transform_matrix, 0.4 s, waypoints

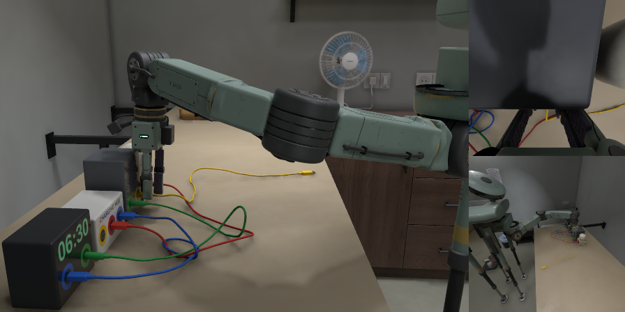R 805 -22 50, 5 0 -100, -1 -100 0, 24. Base. Camera 561 814 354, 8 -96 -26, -100 -8 0
matrix: 0.998 -0.009 0.055 0.805 -0.009 -1.000 0.002 -0.022 0.055 -0.002 -0.999 0.050; gripper: 0.024
base: 0.000 0.000 0.000

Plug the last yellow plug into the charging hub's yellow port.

matrix: 0.964 -0.183 0.194 0.769 -0.186 -0.982 -0.001 -0.038 0.191 -0.035 -0.981 0.082; gripper: 0.036
